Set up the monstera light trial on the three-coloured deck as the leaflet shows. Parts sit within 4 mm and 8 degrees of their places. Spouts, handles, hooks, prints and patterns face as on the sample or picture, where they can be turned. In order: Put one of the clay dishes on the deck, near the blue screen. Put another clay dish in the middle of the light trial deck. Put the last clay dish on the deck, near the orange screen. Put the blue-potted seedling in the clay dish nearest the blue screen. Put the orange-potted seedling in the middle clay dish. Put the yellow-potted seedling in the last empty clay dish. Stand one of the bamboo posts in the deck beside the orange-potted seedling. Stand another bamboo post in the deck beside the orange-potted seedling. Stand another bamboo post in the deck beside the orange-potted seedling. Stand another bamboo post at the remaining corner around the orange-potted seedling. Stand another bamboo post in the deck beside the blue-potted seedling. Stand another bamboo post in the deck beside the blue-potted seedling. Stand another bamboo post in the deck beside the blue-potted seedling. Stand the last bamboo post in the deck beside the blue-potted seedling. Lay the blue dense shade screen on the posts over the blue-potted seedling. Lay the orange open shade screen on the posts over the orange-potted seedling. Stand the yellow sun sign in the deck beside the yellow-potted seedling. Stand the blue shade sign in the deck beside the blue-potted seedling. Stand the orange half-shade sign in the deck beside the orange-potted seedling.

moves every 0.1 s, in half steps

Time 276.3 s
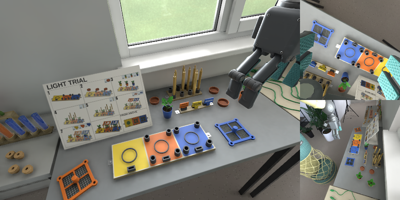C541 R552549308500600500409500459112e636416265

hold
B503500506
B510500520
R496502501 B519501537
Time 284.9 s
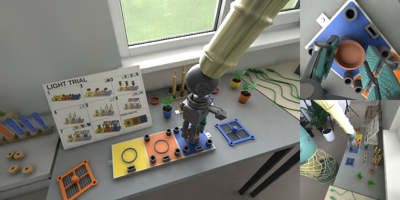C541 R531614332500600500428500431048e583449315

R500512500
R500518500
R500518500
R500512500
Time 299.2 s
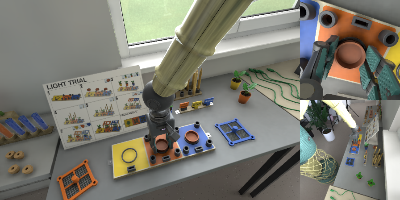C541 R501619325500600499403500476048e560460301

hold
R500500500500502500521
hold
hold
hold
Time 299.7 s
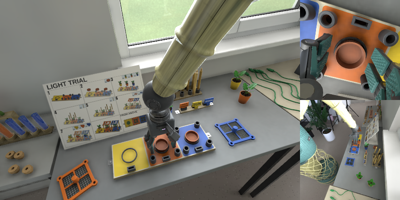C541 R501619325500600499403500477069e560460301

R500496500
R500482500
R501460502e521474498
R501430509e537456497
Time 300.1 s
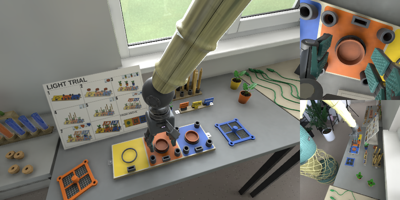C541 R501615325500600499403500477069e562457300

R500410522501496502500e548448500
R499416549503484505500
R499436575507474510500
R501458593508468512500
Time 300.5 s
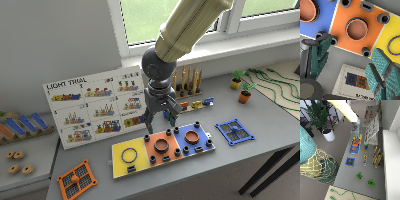C541 R501598335496600502406497466069e574448304

R503470599509466511500
R502472602512466511500
R504470600512468511500
R508468600514468510500
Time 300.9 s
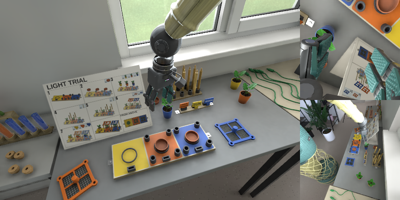C541 R501592354488599507416493446069e586449316

R513466597514468510500
R517460594515468509500
R521462589515468509500e571508549
R516486576517468508500e558518548
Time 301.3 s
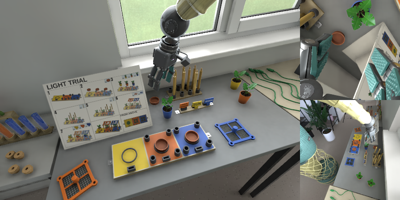C541 R505583378477596514435495424069e600451328

R508518562517470508500e533532543
R489558545511480505500e494550535
R475588531504492502500e463568531
R469600523503498501500e450574526
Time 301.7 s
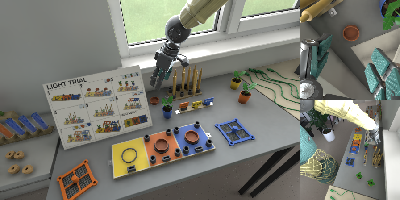C541 R503594389471594517448499415069e601462337

R471592517
R479568512
R487542506
R493520500
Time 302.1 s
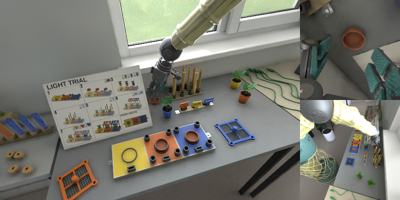C541 R499608392471594517448500415069e594474340

hold
hold
hold
hold
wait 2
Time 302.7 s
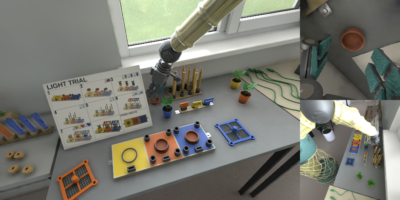C541 R498610392471594518448500415069e593474340

hold
R496510501
R491522501
R486536504
R484542508
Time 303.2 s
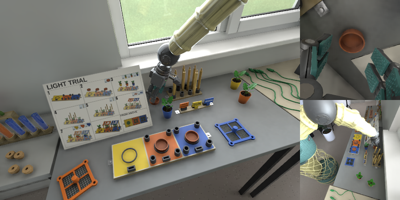C541 R496614392471594518448500415069e590478340

R487536506
R492524503
R496510501
hold
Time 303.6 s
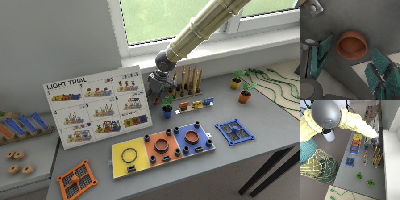C541 R494620393471594517448500415069e588483341

hold
hold
R502500499500500500478
hold
R500500500
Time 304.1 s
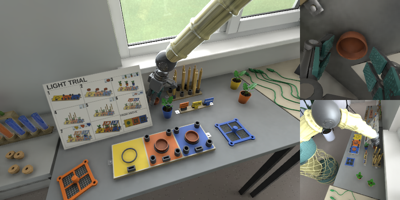C541 R494620393471594518448500415053e588483341

hold
hold
hold
Re509504506
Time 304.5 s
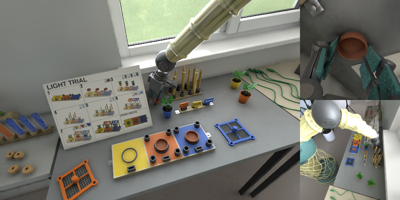C541 R494620393471594518448500415049e588483341

Re524512518
Re534518526
Re535522527
Re538524528
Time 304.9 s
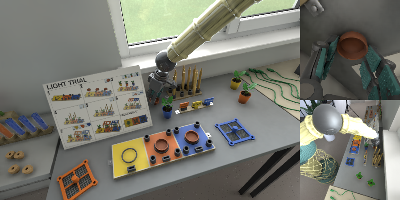C541 R494620393471594518448500415049e594487346

Re538528528
Re540530528
Re540534528
R502496499e538530525
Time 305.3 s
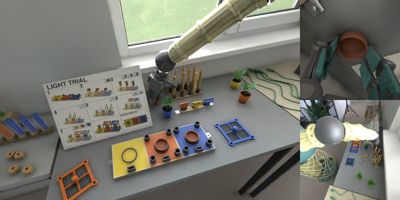C541 R494620393471594518448500415049e602493352

R506482498e532508515
R511462495e528478503
R522438490e534454497
R532424486500502500500e544442495
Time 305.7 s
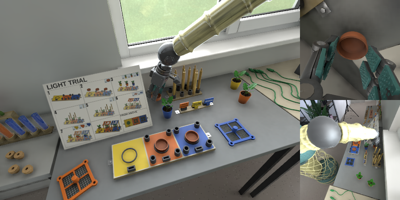C541 R498611392471594518448500415049e609490353

R534418482e548438492
R532420476500502500500e544436487
R529424464e539436484
R521432448499502498500
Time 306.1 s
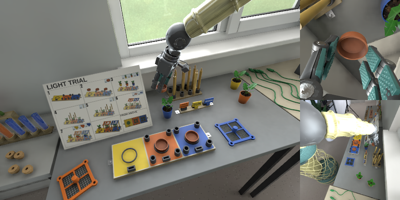C541 R505594386471594519446500416049e619476351

R508448425
R492466405499502498500
R477488396499502498500e461450459
R465506396e445466460
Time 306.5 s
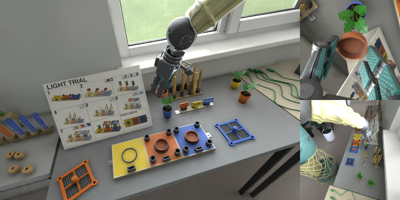C541 R503588369471594519445500416049e616462343

R456516397500502500500e431474457
R451518401500504500500
R444520405
R439524408e416496453
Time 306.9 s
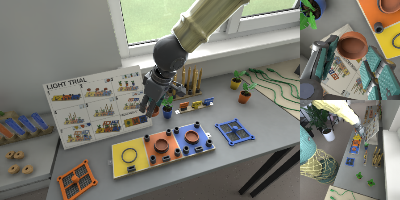C541 R492593345472594520443500418049e599457332

R434528414498502501500e416508457
R431530421e415514455
R430536424500502500500e413520452
R435544428500502500500e416528453
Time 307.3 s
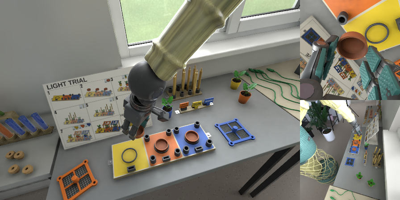C541 R477600327472594520442500419049e580460322

R445558438e419536458
R457564454500502500500e430538463
R475554473e450532475
R491536489e472520487
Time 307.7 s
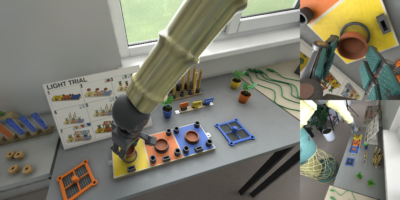C541 R469612319473594520441500419049e565468314

R499516498e489508495
Re499502498
hold
hold
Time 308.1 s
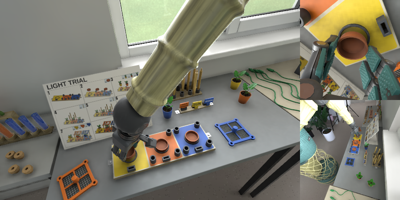C541 R469614319473594520441500419049e564469313

R502504499
R501510497498500501500
R501512497
R500510500
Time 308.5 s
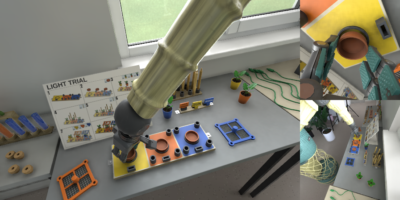C541 R469616318472594519441499419049e563470313

R502510499
R502508499
R500506500
hold
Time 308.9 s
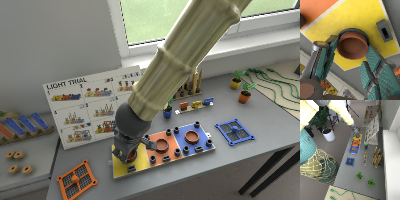C541 R469617318472594519441499419049e562470313

hold
R500500500500500500519
hold
hold
hold
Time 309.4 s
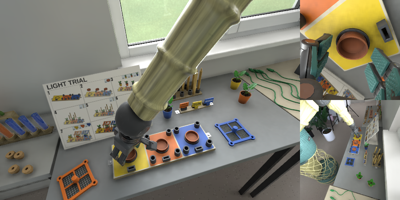C541 R469617318472594519441499419068e562471313

R502496499
R509484499
R521472503503504501500e515466490
R550464522508508504500e517440467
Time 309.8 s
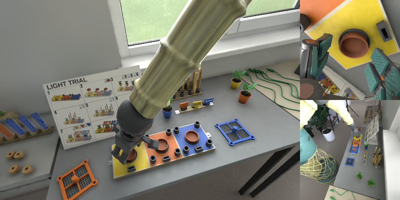C541 R471614319472594520440500420069e564467312

R574462540510512508500e513422443
R580466545510512508500e506424429
R576472543510512508500e509442444
R578476549510512508500e542462506
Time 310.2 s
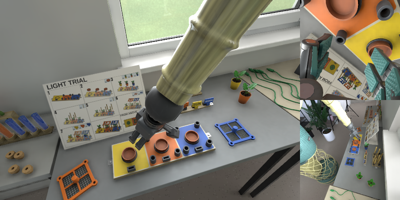C541 R487607328469590530433501425068e566452299

R587474555511514509500
R592474559510514512500
R591474557510514512500
R587476555511514509500e600498575
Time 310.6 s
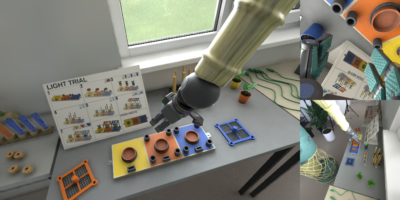C541 R507601340465585540426501433068e588449318

R581480554511512509500e593500561
R567486547508510509500e587512560
R545496535506508506500e566520550
R523500523505504504500e534516530
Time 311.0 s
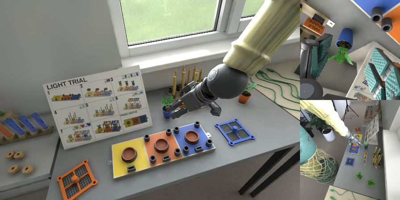C541 R521598351463580548421500439069e606451331

Re509506511
hold
hold
hold
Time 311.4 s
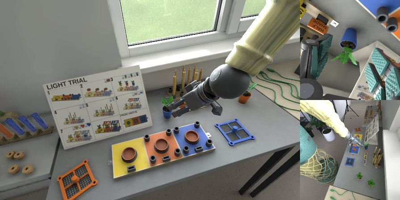C541 R522598351462579549421500439069e608451332

hold
R494512509
R488528518
R480544528
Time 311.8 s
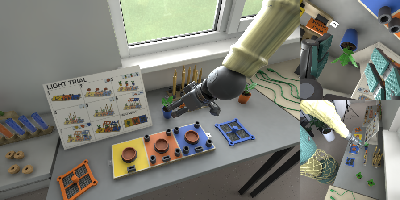C541 R521600353462579549421500439068e606454334

R474552534
R473556535
R473554532500500500500e469552518
R480544525
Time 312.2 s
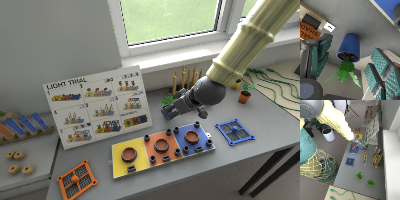C541 R516612360463579548421500439069e600466339

R487528516
R494512509
hold
hold
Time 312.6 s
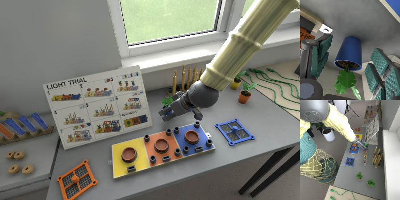C541 R513617363463579548421500439069e599470340

hold
R500500500500500500476
R500500500
hold
hold
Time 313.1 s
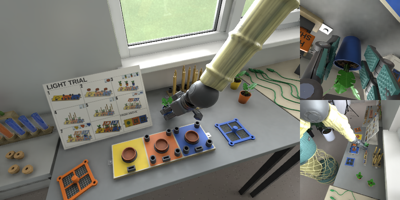C541 R513617363462579548421500439046e599470340

hold
hold
R500490500
R501476497500502500500
R508458483500510500500
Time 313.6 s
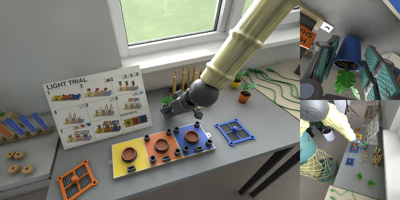C541 R513615363463579549420500439046e599468339

R520444461499518498500e494440458
R532444436499524498500e490436452
R540458419499526498500e490446456
R544474411499526498500e485462462
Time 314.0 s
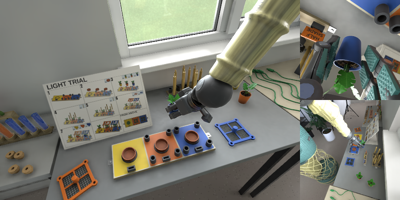C541 R520604351471580553412500453046e598456331

R546486410500526500500e480474466
R544496411500528500500
R543510416502526499500
R532520436502520499500
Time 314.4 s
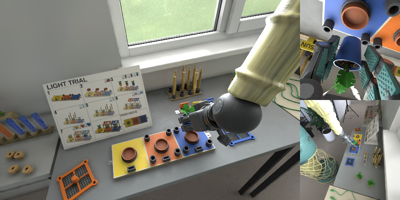C541 R530603332482579558404500471046e593453325

R517526465500514500500
R507522486500508500500
R502510496
hold
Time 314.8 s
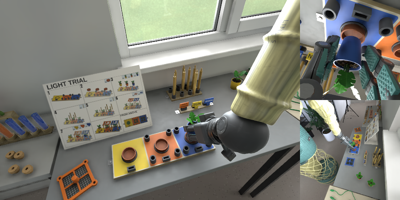C541 R532607328486579560403500478046e588456324

hold
R500508500503500501500
R501516502
R501518502503500501500
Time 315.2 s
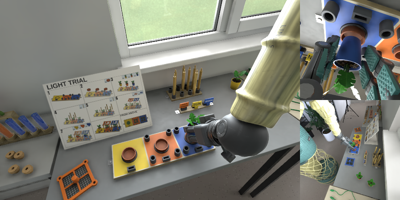C541 R532609328486578561403500477046e587458325

R500516500
R502516499
R500516500
R500510500
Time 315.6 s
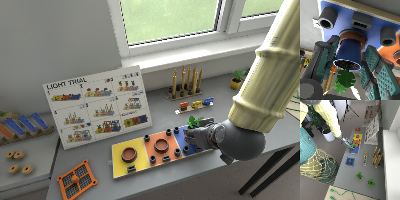C541 R532613328486578561403500478046e584461326

hold
hold
R500502500499500498523
hold
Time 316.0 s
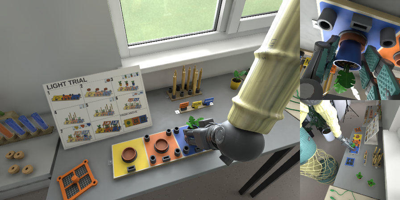C541 R532613328486578561403500478050e584461326

R500500500500500500500
hold
R501496497
R501484487
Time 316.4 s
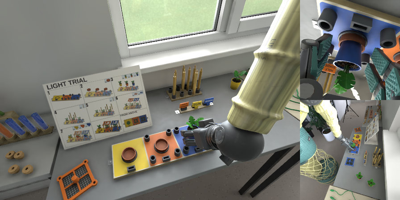C541 R532613328486578561403500478069e584461326

R505468475498500501500
R510446457491502501500
R516430444483506499500
R517418436474510500500
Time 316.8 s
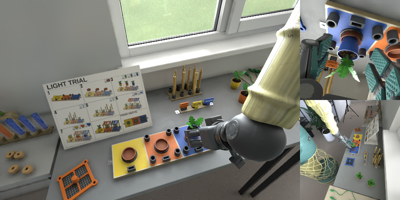C541 R534602320487582556402499479069e591451322

R521414434468512499500
R530412440466512499500e613438500
R541418454465514497500e626458517
R559450495465514497500e640490544
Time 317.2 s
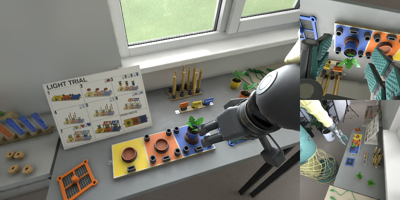C541 R541584307492593537401496489069e614438322

R573484538465514497500e648526568
R580506567466514496500e653550579
R582514573467514493500e648564572
R580514570471514493500e635564555
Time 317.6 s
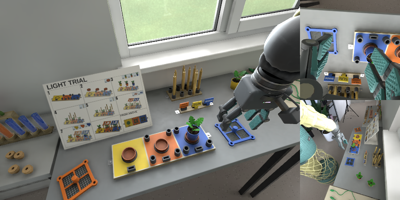C541 R558583319497599513400497501069e646447337

R576512567478514493500e611552534
R569512565501514490500e562514507
R564510563521514488500e514476481
R560508558533514488500e489458469
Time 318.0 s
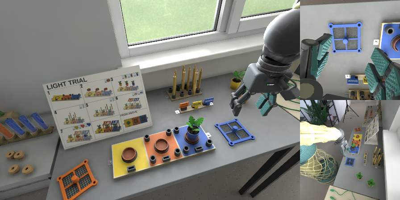C541 R573586333504599510401503511069e662452340

R560506558537514487500e480460470
R562508562537514490500e476466475
R562508565538514492500e475472480
R557516561538514492500e466484492
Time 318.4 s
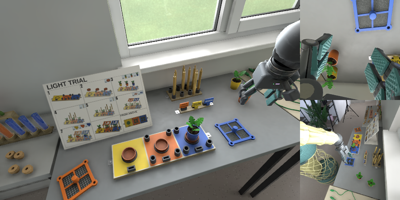C541 R587588347513593534403505523069e660445335

R551524560538512492500e453500502
R541536562538512492500e440516518
R532546560536512493500
R521542546530508495500
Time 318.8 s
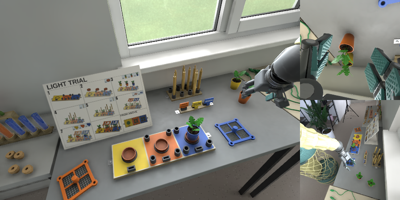C541 R596596360521581555406503533069e649449338

R512528528522504497500
R504514514
hold
R500500500503500501500
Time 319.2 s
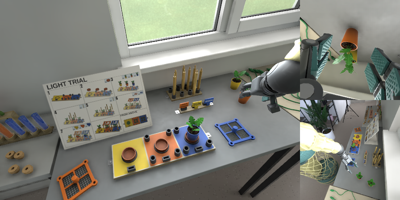C541 R598600364524575562406501535069e644453341

R499498498
hold
hold
hold
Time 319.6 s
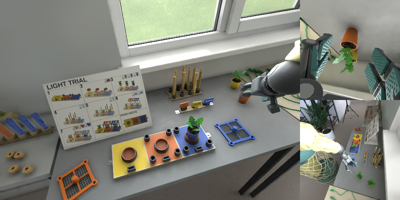C541 R598600364523575562406500535069e643453341

R502512511
R507526522
R513542534
R514550543
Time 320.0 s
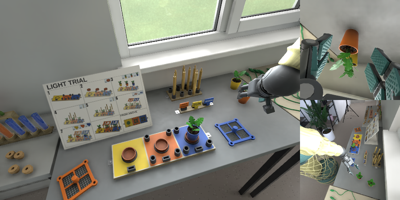C541 R600607370524575562406500535069e643457344

R517552544499500498500
R516550542
R512540533
R509526521
